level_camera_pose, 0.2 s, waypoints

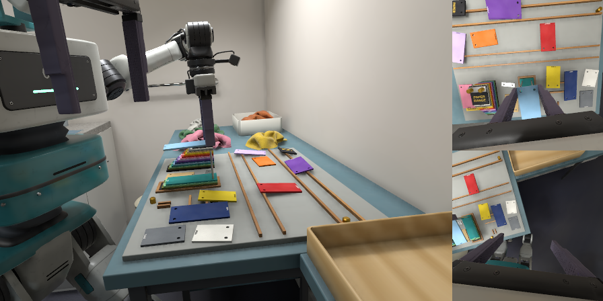R -161 17 386, 0 100 0, -32 0 -95, 128. L -56 155 719, 2 100 0, 16 0 -99, 55. Base. Camera 294, -2 26 97, 100 7 0
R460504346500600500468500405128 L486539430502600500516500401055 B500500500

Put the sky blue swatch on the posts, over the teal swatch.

L483543430500600500510500400047
